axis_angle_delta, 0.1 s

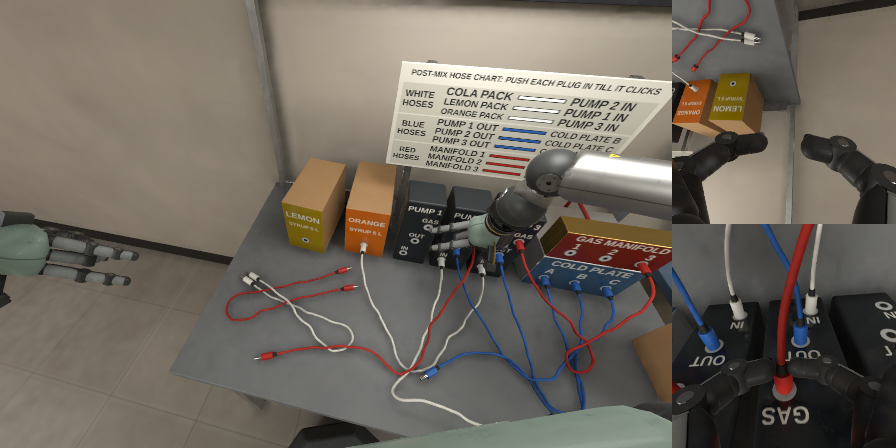R 511 -415 170, 30 -12 -95, 34 94 -1, 9, tips 0 -16 129, 23 99 133, 0 11 131, -23 103 129. L 492 386 332, 54 -39 -75, 58 82 -1, 26, tips 0 23 129, 23 -102 129, 0 -21 130, -23 -103 129. Base. Camera 132 -10 736, 66 -9 -74, -13 -99 0

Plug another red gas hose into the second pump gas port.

right position: 0.0 0.0 0.0; gripper: 0.2; thumb: 0.0 0.1 0.0; index: 0.0 0.4 -0.4; middle: 0.0 -0.5 0.0; ring: 0.0 0.0 0.0
left position: 0.0 0.0 0.0; rotation: -0.68 0.27 0.68 0.1; gripper: 2.6; thumb: 0.0 0.0 0.0; index: 0.0 0.0 0.0; middle: 0.0 0.0 0.0; ring: 0.0 0.1 0.0
